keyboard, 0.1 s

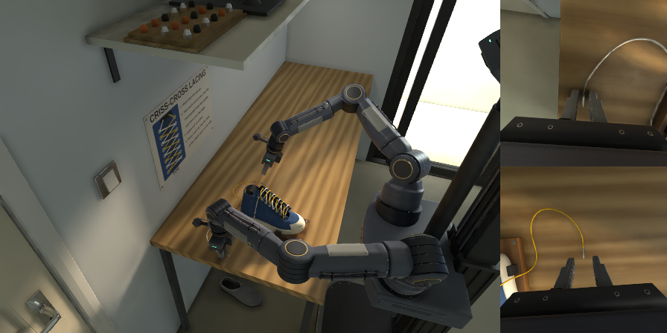R 73 958 1099, -23 97 9, 35 0 94, 30. L -97 1031 716, 0 100 0, 33 0 94, 18. Base. Camera 1047, 0 65 76, 100 0 0

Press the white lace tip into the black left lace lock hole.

R> r3 L> a1 f2
